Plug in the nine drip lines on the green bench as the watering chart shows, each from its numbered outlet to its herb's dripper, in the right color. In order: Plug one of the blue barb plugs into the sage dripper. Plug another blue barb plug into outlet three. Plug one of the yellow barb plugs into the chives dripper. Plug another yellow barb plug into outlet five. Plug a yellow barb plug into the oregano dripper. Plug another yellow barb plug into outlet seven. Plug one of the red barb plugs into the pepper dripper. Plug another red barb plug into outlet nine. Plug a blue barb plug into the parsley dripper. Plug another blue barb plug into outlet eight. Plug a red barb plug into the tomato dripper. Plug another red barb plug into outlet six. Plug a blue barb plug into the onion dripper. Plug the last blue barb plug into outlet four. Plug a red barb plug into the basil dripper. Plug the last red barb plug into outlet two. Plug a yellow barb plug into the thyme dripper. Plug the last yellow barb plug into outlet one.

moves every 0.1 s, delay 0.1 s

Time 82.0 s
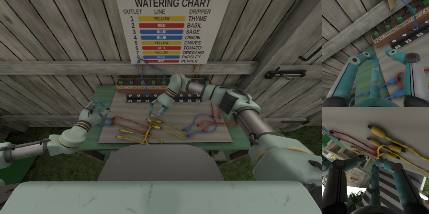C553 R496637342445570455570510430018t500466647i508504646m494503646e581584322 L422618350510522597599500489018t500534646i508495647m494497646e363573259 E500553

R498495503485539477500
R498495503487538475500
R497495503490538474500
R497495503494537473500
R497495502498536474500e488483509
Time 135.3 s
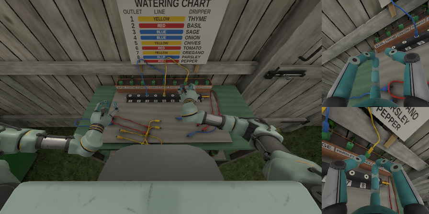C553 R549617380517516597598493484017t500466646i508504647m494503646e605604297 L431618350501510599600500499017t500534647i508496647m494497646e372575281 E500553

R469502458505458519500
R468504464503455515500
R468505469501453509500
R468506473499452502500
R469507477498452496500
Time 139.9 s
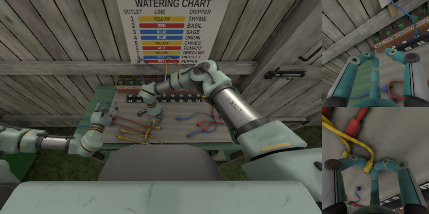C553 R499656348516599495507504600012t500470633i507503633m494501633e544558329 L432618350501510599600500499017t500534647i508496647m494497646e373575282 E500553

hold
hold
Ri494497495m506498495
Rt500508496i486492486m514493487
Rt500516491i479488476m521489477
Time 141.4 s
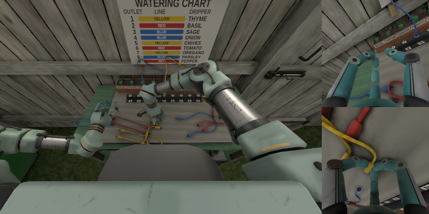C553 R499656347516599495507504600007t500475631i505500631m495500631e544559329 L432618350501510599600500499017t500534647i508496647m494497646e373575281 E500553

hold
hold
hold
hold
hold
hold
hold
hold
hold
hold
hold
hold
hold
hold
hold
hold
hold
Ri482492483
hold
hold
hold
hold
hold
hold
hold
hold
hold
hold
hold
hold
hold
hold
hold
Rt500507497
Ri481492482
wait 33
Ri481492481
hold
hold
hold
hold
hold
hold
hold
hold
hold
hold
hold
hold
hold
hold
Rt500507498
hold
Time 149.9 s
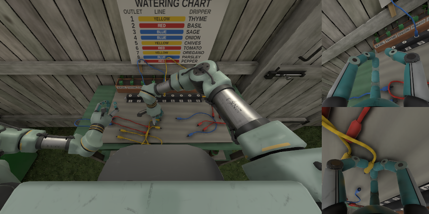C553 R499656347516599495507504600008t500475631i505500631m495499631e544559329 L432618350501510599600500499017t500534647i508496647m494497646e373575281 E500553

hold
Rt500508497
hold
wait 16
R506487497499499501500
R511474496498498503500
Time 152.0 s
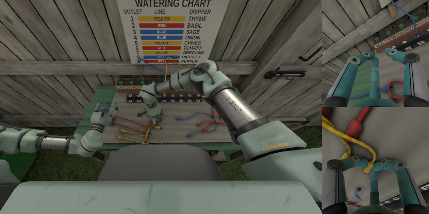C553 R499656347516599495507504600008t500474632i505499631m495499631e544559329 L432618350501510599600500499017t500534647i508496647m494497646e373575281 E500553

R518457495496498508500i482493484
R523445494494500513500t500509496i481493483m519493483
R525436494492502520500t500511494i479491480m521491480
R526432495491504526500t500513493i478490477m523490477
R525430497491506532500t500514492i477490475m524490475
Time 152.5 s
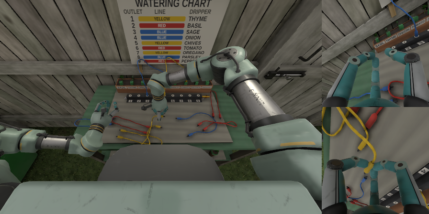C553 R505639345502599489505511599008t500475631i505499631m494499631e559549331 L432618350501510599600500499017t500534647i508496647m494497646e373575281 E500553

R524430499492508536500
R522430500494508539500
R521430501496508540500t500513493
R520430502499506541500
R519430503502505540500
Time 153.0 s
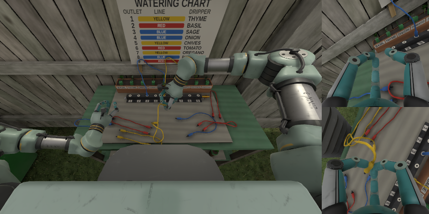C553 R511613345455588483506522597007t500475631i505499631m495499631e595546323 L431618350501510599600500499017t500534647i508496647m494497646e372575281 E500553

R517431503505504539500
R515431504507503537500
R514431505509502535500
R512430505511501533500
R511430504513500530500e522514479
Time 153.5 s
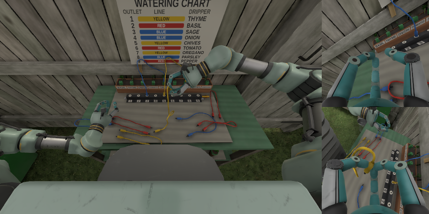C553 R516586347418557491501516599007t500475631i505499631m495499631e618554309 L431618350501510599600500499017t500534647i508496647m494497646e372575281 E500553

R509431504514500526500
R508440502511500518500
R505450501
R503460500t500511494i478491477m523490477
R501468499t500507497i482493483m519493483
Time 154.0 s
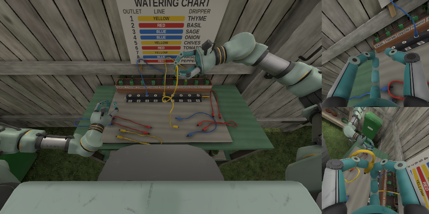C553 R518562349406534498498502600007t500475631i505499631m495499631e624556302 L431618350501510599600500499017t500534647i508496647m494497646e372575281 E500553

R500473498i482493484m519493484
R500476498
R501479498t500508496
R501480499
R501482499
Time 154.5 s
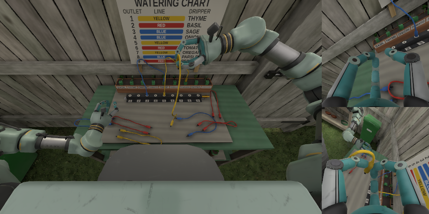C553 R519553349406533498498501600008t500475631i505499632m495499631e624552303 L431618350501510599600500499017t500534647i508496647m494497646e372575281 E500553

R500482499
R500482498
R500482498
R500483498
R500483498
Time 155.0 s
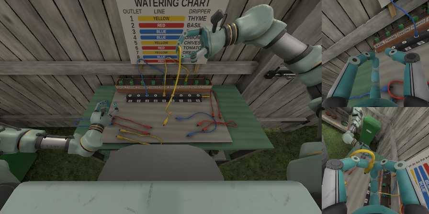C553 R519546349406533498498501600008t500475631i505499632m495499631e623549304 L431618350501510599600500499017t500534647i508496647m494497646e372575281 E500553

R500485498e497491502
R500487499e497491502
hold
hold
hold
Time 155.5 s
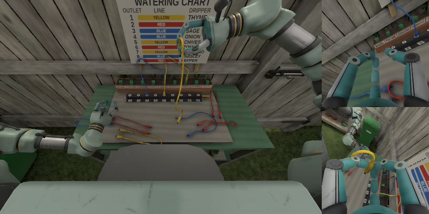C553 R519541349406533498498501600008t500475631i505499632m495499631e623545304 L431617350501510599600500499017t500534647i508496647m494497646e372575281 E500553

R501498498
hold
hold
hold
R500499498
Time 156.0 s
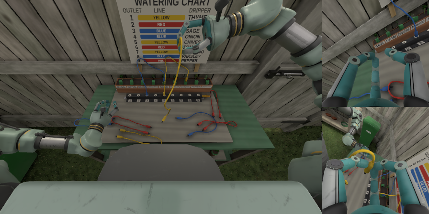C553 R519541349406533498498501600008t500475631i505499632m495499631e623544304 L431617350501510599600500499017t500534647i508496647m494497646e372575281 E500553

hold
hold
hold
hold
hold
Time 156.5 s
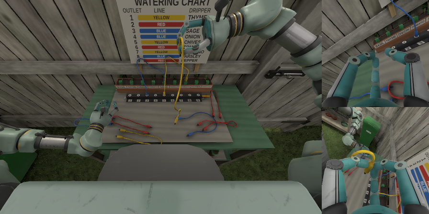C553 R519541349406533498498501600008t500475631i505499632m495499631e623544304 L431617350501510599600500499017t500534647i508496647m494497646e372575281 E500553

hold
hold
hold
hold
hold
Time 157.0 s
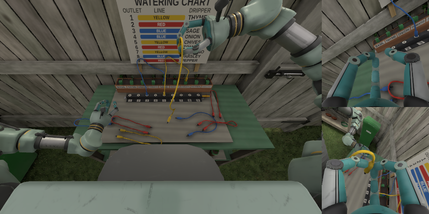C553 R519541349406533498498501600008t500475631i505499632m495499631e623544304 L431617350501510599600500499017t500534647i508496647m494497646e372575281 E500553

hold
R500499498
hold
hold
hold
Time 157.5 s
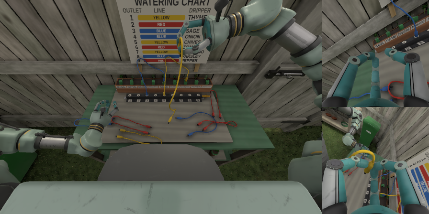C553 R518541349406533498498501600008t500475631i505499632m495499631e623544304 L431617350501510599600500499017t500534647i508496647m494497646e372575281 E500553

hold
hold
hold
hold
hold
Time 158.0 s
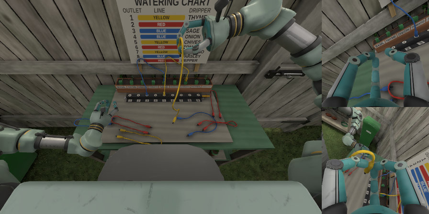C553 R519541349406533498498501600008t500475631i505499632m495499631e623544304 L431617350501510599600500499017t500534647i508496647m494497646e372575281 E500553

hold
hold
hold
hold
hold
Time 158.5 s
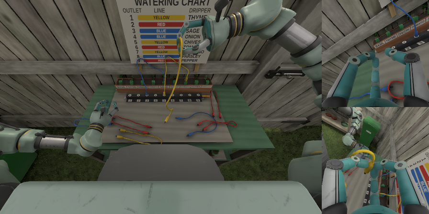C553 R519541349406533498498501600008t500475631i505499632m495499631e623544304 L431617350501510599600500499017t500534647i508496647m494497646e372575281 E500553

hold
hold
hold
hold
hold
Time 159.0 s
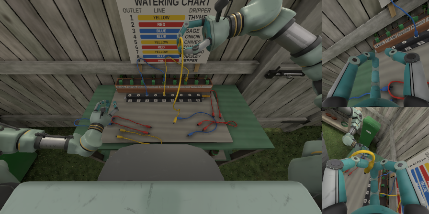C553 R519541349406533498498501600008t500475631i505499632m495499631e623544304 L431617350501510599600500499017t500534647i508496647m494497646e372575281 E500553

hold
hold
hold
hold
hold
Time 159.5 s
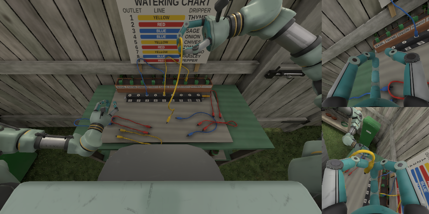C553 R519541349406533498498501600008t500475631i505499632m495499631e623544304 L431617350501510599600500499017t500534647i508496647m494497646e372575281 E500553

hold
hold
hold
hold
hold
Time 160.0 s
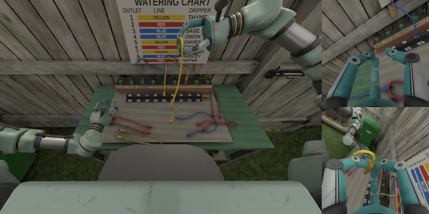C553 R519541349406533498498501600008t500475631i505499632m495499631e623544304 L431617350501510599600500499017t500534647i508496647m494497646e372575281 E500553

hold
hold
hold
hold
hold
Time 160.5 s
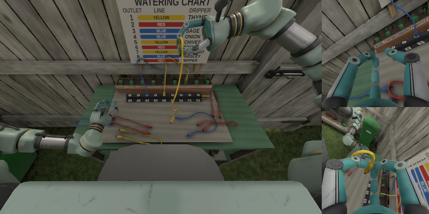C553 R519541349406533498498501600008t500475631i505499632m495499631e623544304 L431617350501510599600500499017t500534647i508496647m494497646e372575281 E500553

hold
hold
hold
hold
hold
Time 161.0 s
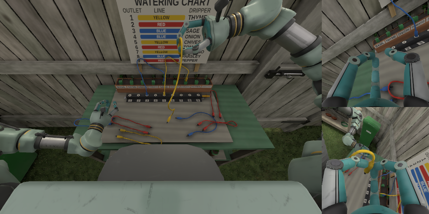C553 R519541349406533498498501600008t500475631i505499632m495499631e623544304 L431617350501510599600500499017t500534647i508496647m494497646e372575281 E500553

hold
hold
hold
hold
hold
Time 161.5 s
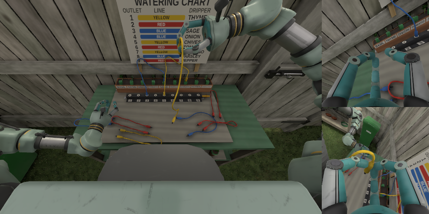C553 R519541349406533498498501600008t500475631i505499632m495499631e623544304 L431617350501510599600500499017t500534647i508496647m494497646e372575281 E500553

hold
hold
hold
hold
hold
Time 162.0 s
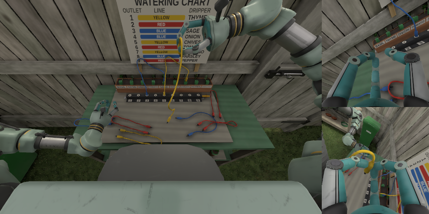C553 R519541349406533498498501600008t500475631i505499632m495499631e623544304 L431617350501510599600500499017t500534647i508496647m494497646e372575281 E500553

hold
hold
hold
hold
hold
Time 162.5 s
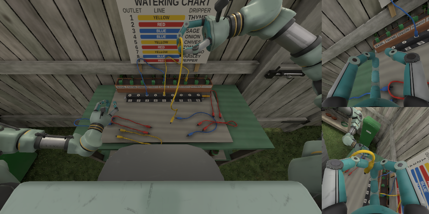C553 R519541349406533498498501600008t500475631i505499632m495499631e623544304 L431617350501510599600500499017t500534647i508496647m494497646e372575281 E500553

hold
hold
hold
hold
hold
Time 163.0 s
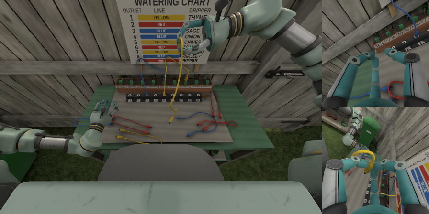C553 R518541349406533498498501600008t500475631i505499632m495499631e623544304 L431617350501510599600500499017t500534647i508496647m494497646e372575281 E500553

hold
hold
hold
hold
hold
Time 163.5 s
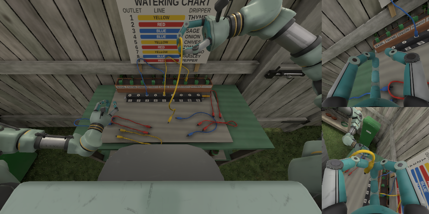C553 R519541349406533498498501600008t500475631i505499632m495499631e623544304 L431617350501510599600500499017t500534647i508496647m494497646e372575281 E500553

hold
hold
hold
hold
hold
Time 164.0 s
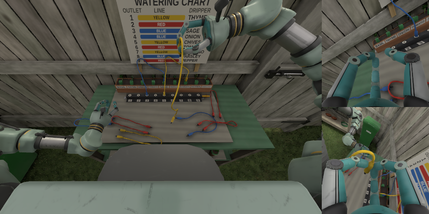C553 R519541349406533498498501600008t500475631i505499632m495499631e623544304 L431617350501510599600500499017t500534647i508496647m494497646e372575281 E500553

hold
hold
hold
hold
hold
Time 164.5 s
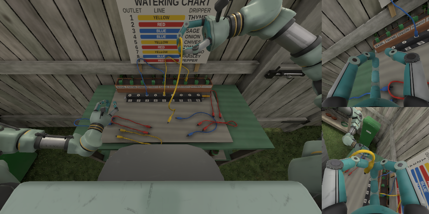C553 R519541349406533498498501600008t500475631i505499632m495499631e623544304 L431617350501510599600500499017t500534647i508496647m494497646e372575281 E500553

hold
hold
hold
hold
hold
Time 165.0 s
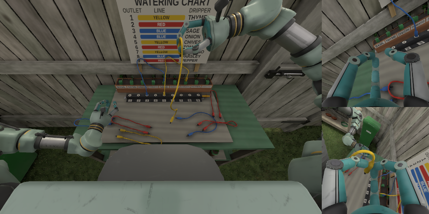C553 R519541349406533498498501600008t500475631i505499632m495499631e623544304 L431617350501510599600500499017t500534647i508496647m494497646e372575281 E500553

hold
hold
hold
hold
hold
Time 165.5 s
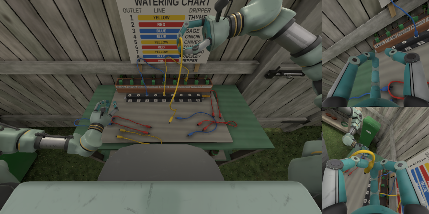C553 R519541349406533498498501600008t500475631i505499632m495499631e623544304 L431617350501510599600500499017t500534647i508496647m494497646e372575281 E500553

hold
hold
hold
hold
hold
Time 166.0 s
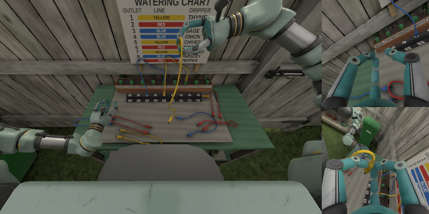C553 R519541349406533498498501600008t500475631i505499632m495499631e623544304 L431617350501510599600500499017t500534647i508496647m494497646e372575281 E500553

hold
hold
hold
hold
hold
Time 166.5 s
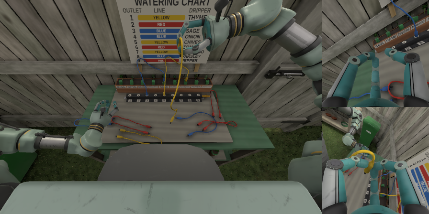C553 R519541349406533498498501600008t500475631i505499632m495499631e623544304 L431617350501510599600500499017t500534647i508496647m494497646e372575281 E500553

hold
hold
hold
hold
hold
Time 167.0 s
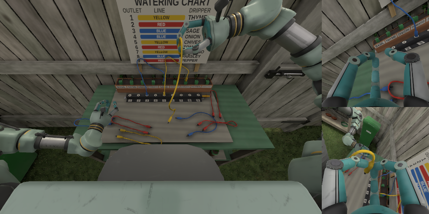C553 R519541349406533498498501600008t500475631i505499632m495499631e623544304 L431617350501510599600500499017t500534647i508496647m494497646e372575281 E500553

hold
hold
hold
hold
hold
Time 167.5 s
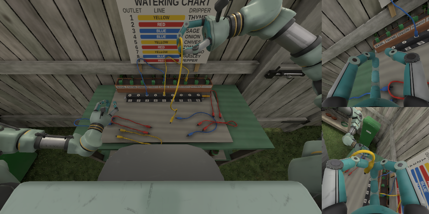C553 R519541349406533498498501600008t500475631i505499632m495499631e623544304 L431617350501510599600500499017t500534647i508496647m494497646e372575281 E500553

hold
hold
hold
hold
hold
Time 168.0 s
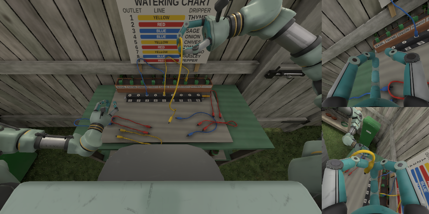C553 R519541349406533498498501600008t500475631i505499632m495499631e623544304 L431617350501510599600500499017t500534647i508496647m494497646e372575281 E500553

hold
hold
hold
hold
hold
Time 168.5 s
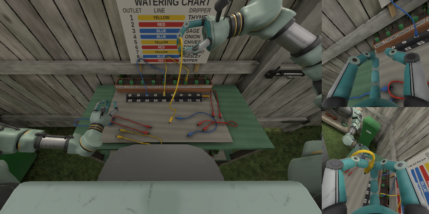C553 R519541349406533498498501600008t500475631i505499632m495499631e623544304 L431617350501510599600500499017t500534647i508496647m494497646e372575281 E500553

hold
hold
hold
hold
hold
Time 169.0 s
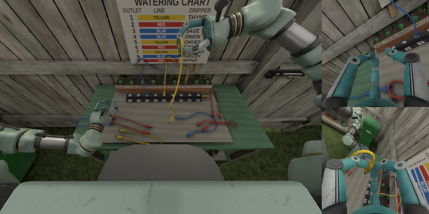C553 R519541349406533498498501600008t500475631i505499632m495499631e623544304 L431617350501510599600500499017t500534647i508496647m494497646e372575281 E500553

hold
hold
hold
hold
hold
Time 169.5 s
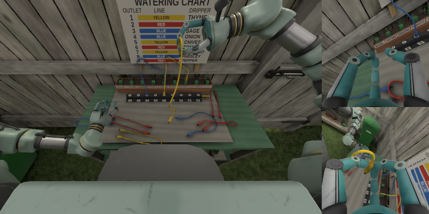C553 R519541349406533498498501600008t500475631i505499632m495499631e623544304 L431617350501510599600500499017t500534647i508496647m494497646e372575281 E500553

hold
hold
hold
hold
hold
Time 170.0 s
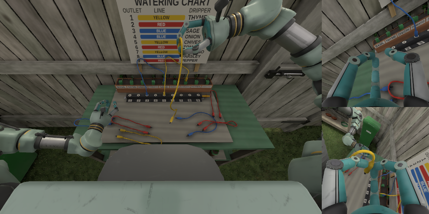C553 R519541349406533498498501600008t500475631i505499632m495499631e623544304 L431617350501510599600500499017t500534647i508496647m494497646e372575281 E500553

hold
hold
hold
hold
hold
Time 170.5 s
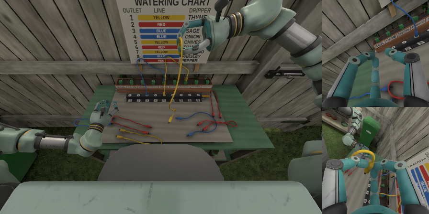C553 R519541349406533498498501600008t500475631i505499632m495499631e623544304 L431617350501510599600500499017t500534647i508496647m494497646e372575281 E500553

hold
hold
hold
hold
hold
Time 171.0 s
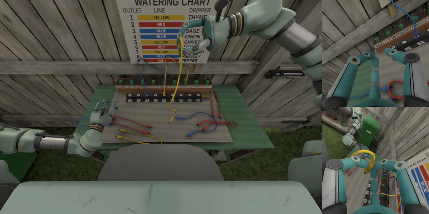C553 R519541349406533498498501600008t500475631i505499632m495499631e623544304 L431617350501510599600500499017t500534647i508496647m494497646e372575281 E500553

hold
hold
hold
hold
hold
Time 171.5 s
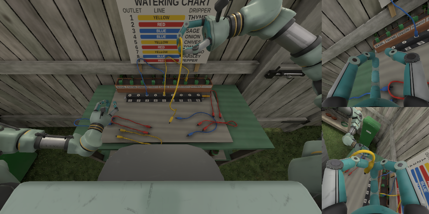C553 R519541349406533498498501600008t500475631i505499632m495499631e623544304 L431617350501510599600500499017t500534647i508496647m494497646e372575281 E500553

hold
hold
hold
hold
hold
